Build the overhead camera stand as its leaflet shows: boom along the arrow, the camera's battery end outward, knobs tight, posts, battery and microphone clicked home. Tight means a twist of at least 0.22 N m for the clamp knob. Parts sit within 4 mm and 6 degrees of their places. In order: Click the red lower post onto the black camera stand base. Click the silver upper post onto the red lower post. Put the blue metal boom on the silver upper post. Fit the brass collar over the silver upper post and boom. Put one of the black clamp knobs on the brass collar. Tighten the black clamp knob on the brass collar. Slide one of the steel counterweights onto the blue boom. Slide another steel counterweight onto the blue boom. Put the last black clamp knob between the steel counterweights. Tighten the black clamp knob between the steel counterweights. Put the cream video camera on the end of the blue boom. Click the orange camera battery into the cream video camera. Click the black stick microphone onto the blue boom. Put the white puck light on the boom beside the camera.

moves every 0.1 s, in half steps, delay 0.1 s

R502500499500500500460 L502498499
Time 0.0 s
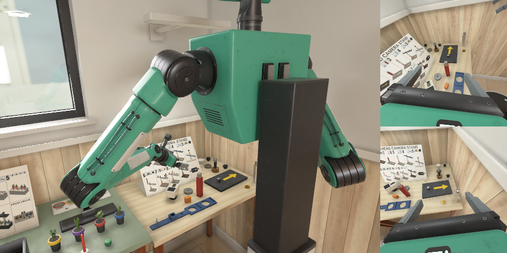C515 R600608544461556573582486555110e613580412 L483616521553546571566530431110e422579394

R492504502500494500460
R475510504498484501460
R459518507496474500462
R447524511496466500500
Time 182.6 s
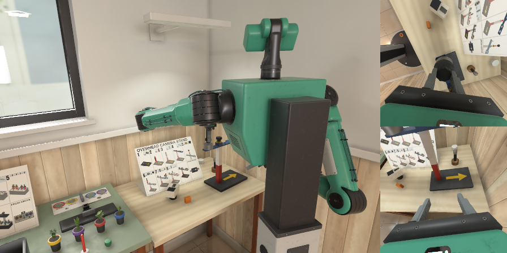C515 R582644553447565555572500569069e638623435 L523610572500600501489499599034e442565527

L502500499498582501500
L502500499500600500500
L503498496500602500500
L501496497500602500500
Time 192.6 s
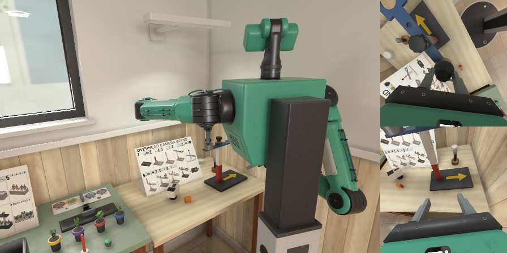C515 R582644553447565555572500569069e638623435 L523611572499600500492500400046e440553529

L501498497502392499500
L502498499501394502500
L502498499501394502500
L504498498502392499500
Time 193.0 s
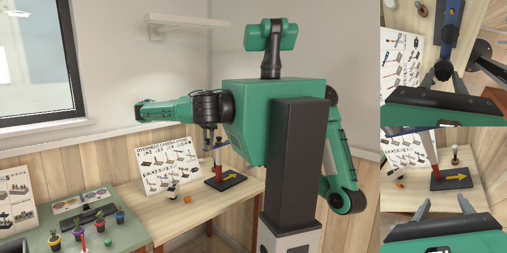C515 R582644553447565555572500569069e638623435 L523610572499600500574501432046e441555529

L501498497502392499500
L501500497500394500500
L502500499501394502500
L502498499503392501500e503506501
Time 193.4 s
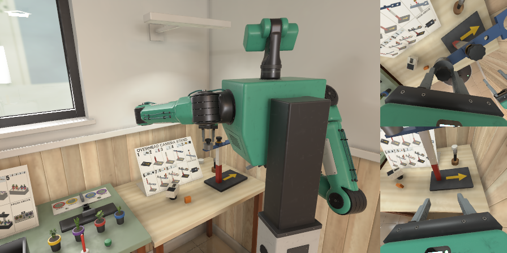C515 R582644553447565555572500569069e638623435 L523611572500600500600500506046e441559528

L501498497503392501500
L501498497502394499500
L503498496502394499500
L502498499500392500500
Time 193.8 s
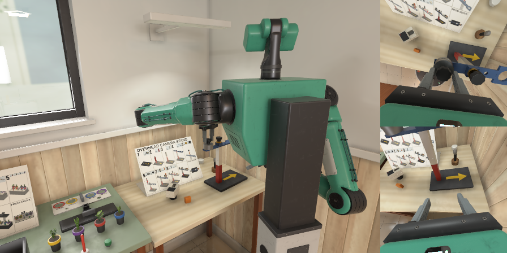C515 R582644553447565555572500569069e638623435 L523610572499600501572500569046e441561528

L502498499500408500460
L502500499500482500460
L501498497500562500463
L501500497500600500500
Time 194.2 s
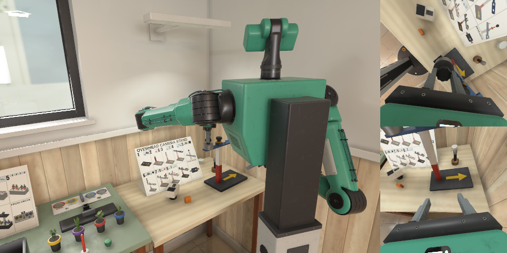C515 R582644553447565555572500569069e638623435 L523610572499600500527500596034e442564528

L502498499498608501500
L502498499498608501500e498478505
L501500497498608501500
L502500499498608501500
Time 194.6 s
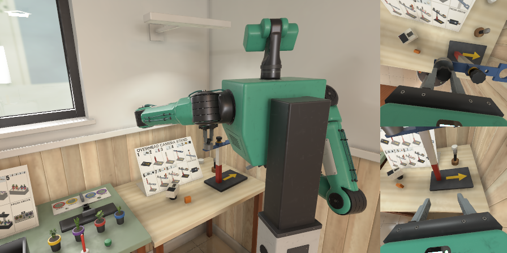C515 R582644553447565555572500569069e638623435 L523610572500600501591500541034e441559528

L502500499498608501500
L504500498499606503500
L504500498499606503500
L502500499499608503500
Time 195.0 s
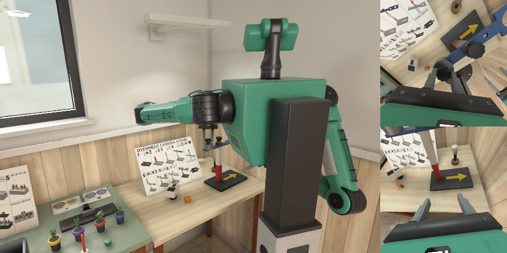C515 R582644553447565555572500569069e638623435 L523610572500600500596500472034e440557528

L504500498500608500500e500478504
L504500498500608500500
L504500498500608500500
L504500498498608501500
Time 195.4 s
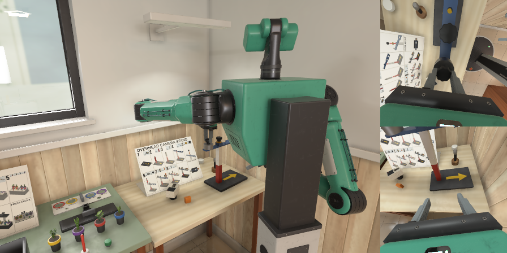C515 R582644553447565555572500569069e638623435 L523611572500600500537500407034e440553529

L504500498498608501500
L504500498498606501500
L505500497498606501500
L505500497498608501500
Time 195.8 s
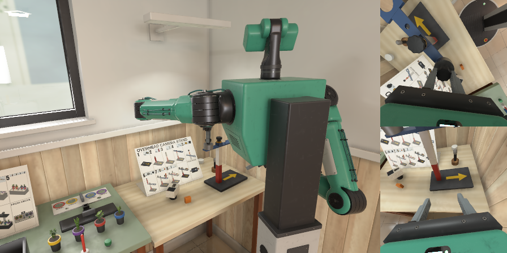C515 R582644553447565555572500569069e638623435 L523611572499600501459500409034e440551529

L504500498498608501500
L503500496498608501500
L503500496498608501500e502484504
L503500496497608504500
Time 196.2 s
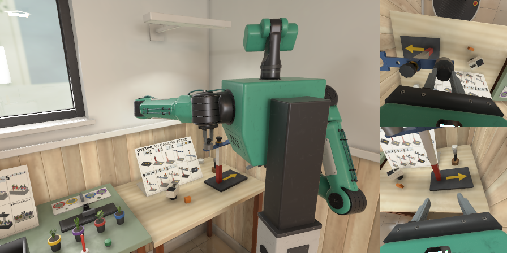C515 R582644553447565555572500569069e638623435 L523611572500600501410500457034e440550529

L503500496497608504500
L503500496497608504500
L503500496499600503500
L503500496499562503500
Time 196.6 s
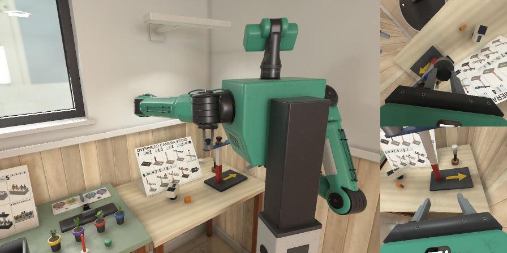C515 R582644553447565555572500569069e638623435 L523611572500600500410500544034e440547530

L503500496499522503500
L504498498501504502500
hold
L503500496501492502512
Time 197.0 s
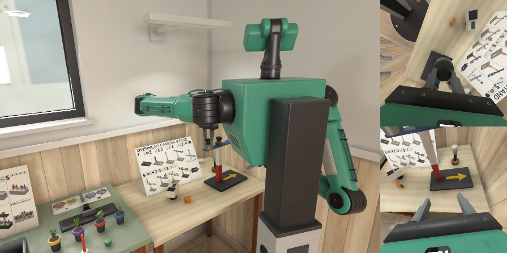C515 R582644553447565555572500569069e638623435 L523611572500600500420500560034e440546530

L503500496501454502500
L502498499503414501500
L502496499503396501500e500504500
L499498498500392500500
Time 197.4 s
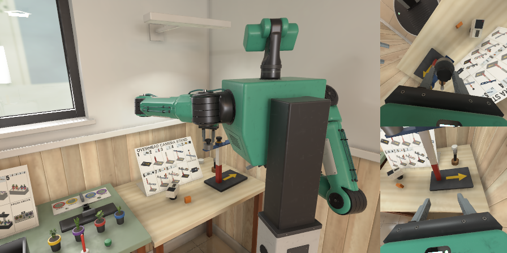C515 R582644553447565555572500569069e638623435 L523611572499600500405499531046e440547530

L500498500500392500500
L502500499502392499500
L504498498503394501500
L501498497503394501500
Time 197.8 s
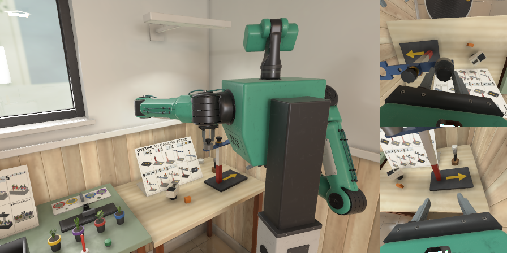C515 R582644553447565555572500569069e638623435 L523611572499600500412500453046e440549530

L501498497502392499500e499504498
L501498497502392499500
L502498499500392500500
L502500499500392500500
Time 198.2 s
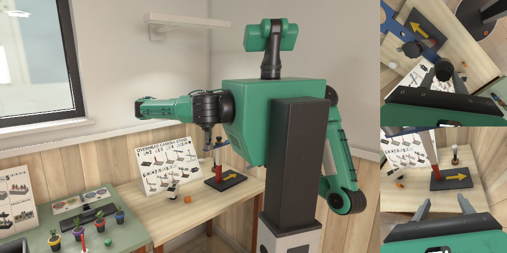C515 R582644553447565555572500569069e638623435 L523611572499600500483500402046e440552530

L502500499502394499500
L501498497502394499500
L501496497503392501500
L501498497501392502500
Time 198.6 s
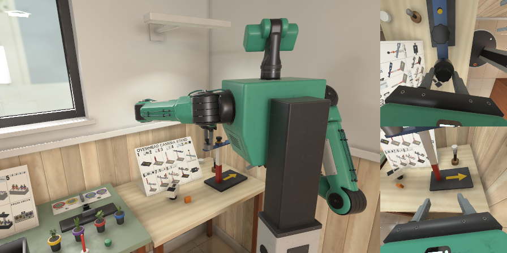C515 R582644553447565555572500569069e638623435 L523611572500600500550500414046e440554529

L504500498502392499500
L502500499502392499500e501512497
L501498497500394500500
L501498497500394500500
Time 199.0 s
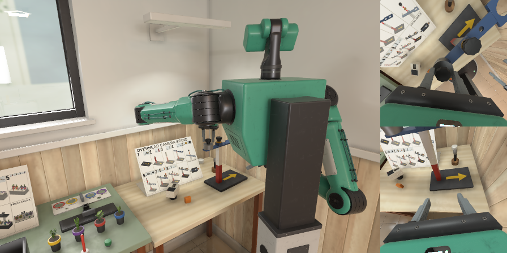C515 R582644553447565555572500569069e638623435 L523611572500600500597500477046e441557528

L502500499503392501500
L502498499503392501500
L501498497500394500500e502510499
L501498497500394500500
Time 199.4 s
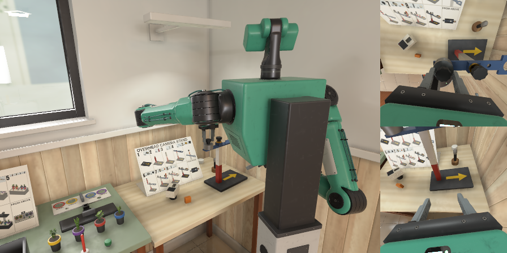C515 R582644553447565555572500569069e638623435 L523611572499600500578500562046e441561528

L502498499503392501500
L504498498502406499460
L501500497500482500460
L501498497498562501465
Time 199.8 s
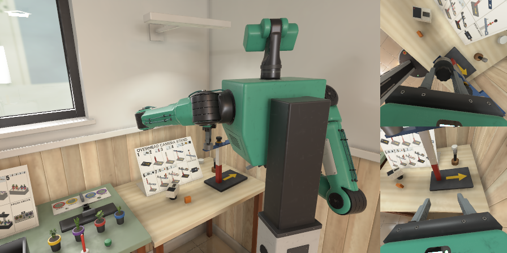C515 R582644553447565555572500569069e638623435 L523611572500600500521500598034e442564527

L501498497498600501500
L501500497498608501500
L502500499498608501500e498478505
L502500499498608501500
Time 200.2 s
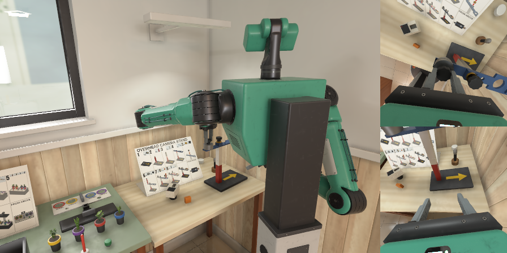C515 R582644553447565555572500569069e638623435 L523611572500600501575500567034e441562528

L502500499499608503500
L502500499499608503500
L502500499499606503500
L502500499499606503500
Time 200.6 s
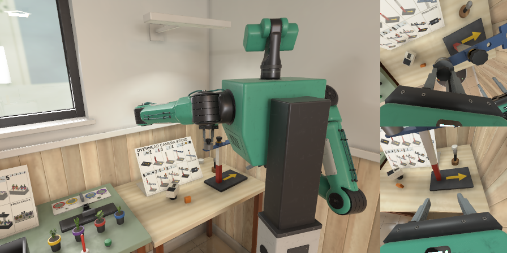C515 R582644553447565555572500569069e638623435 L523611572500600501598500482034e440557528

L502500499499608503500
L502500499499608503500
L504500500499608503500e501482506
L504500500501608502500
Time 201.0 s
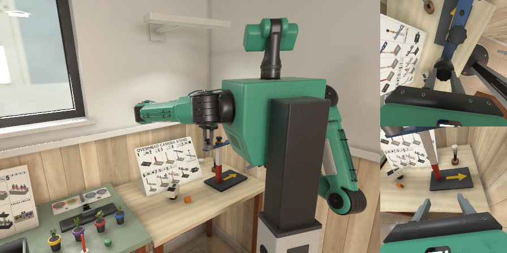C515 R582644553447565555572500569069e638623435 L523611572500600500556500417034e440554529

L504500498500608500500
L504500498500608500500
L505500497500608500500
L505500497498608501500
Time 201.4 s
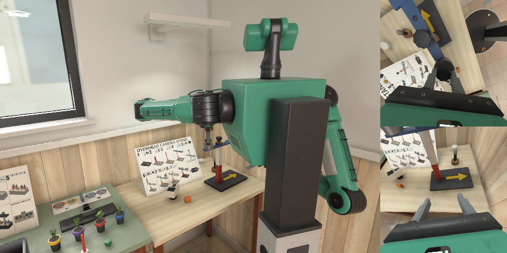C515 R582644553447565555572500569069e638623435 L523611572499600500488500401034e440552529

L505500497498608501500e503486505
L505500497498608501500
L505500497498606501500
L503500496498606501500
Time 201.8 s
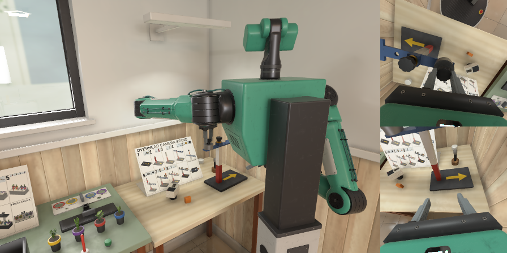C515 R582644553447565555572500569069e638623435 L523611572500600501415500448034e440549530

L503500496498608501500
L503500496499608503500
L503500496499608503500e505486506
L503500496497600504500
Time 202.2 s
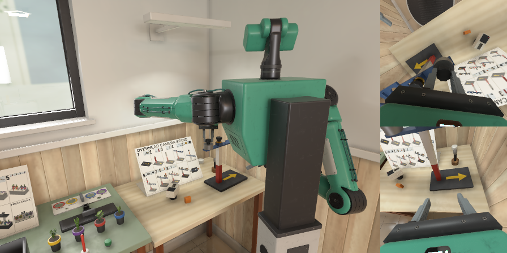C515 R582644553447565555572500569069e638623435 L523611572500600501401500516034e440548530

L503498496499562503500
L503498496499522503500
hold
hold
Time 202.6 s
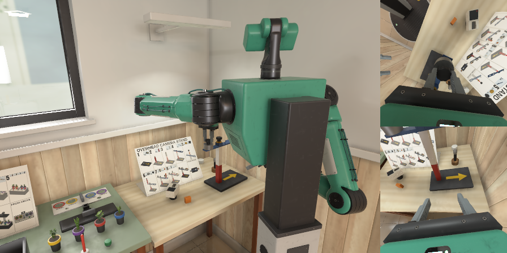C515 R582644553447565555572500569069e638623435 L523611572500600500420500560034e440546530

L501498497501456502512
L501498497501410502500
L501498497501392502500
L502500499502392499500
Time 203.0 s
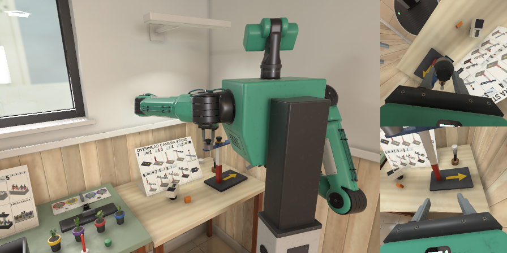C515 R582644553447565555572500569069e638623435 L523611572499600500405499531046e440547530

L502500499502394499500e503506501
L502498499501394502500
L502496499501392502500
L501498497502392499500
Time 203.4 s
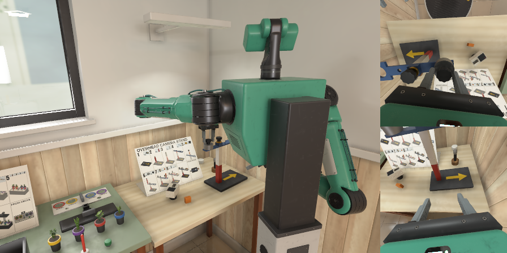C515 R582644553447565555572500569069e638623435 L523611572499600500417499445046e441549530

L501500497502394499500
L501500497502394499500
L502498499502392499500
L501498497500392500500e503504501
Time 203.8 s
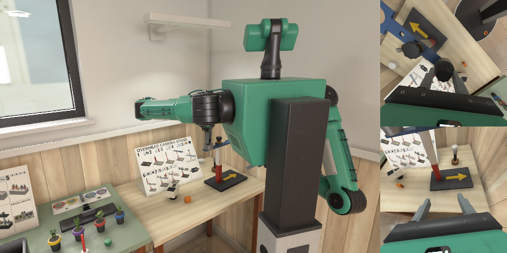C515 R582644553447565555572500569069e638623435 L523611572499600500472500404046e440552529

L502498499501392502500
L502498499503394501500
L503500496502394499500
L501498497502392499500
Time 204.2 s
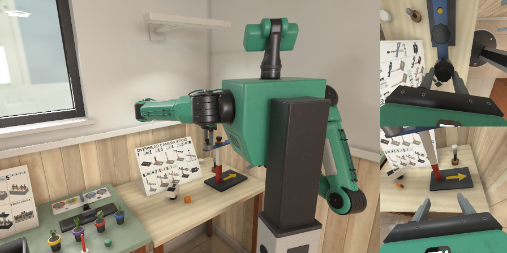C515 R582644553447565555572500569069e638623435 L523611572499600500550501414046e440554529

L501498497501392502500
L502498499501394502500
L502498499502394499500
L502498499502392499500
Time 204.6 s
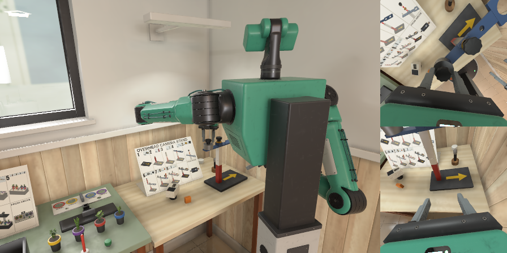C515 R582644553447565555572500569069e638623435 L523611572499600500597501476046e441557529

L501498497503392501500e502510499
L501500497501394502500
L501498497500394500500
L502498499502392499500
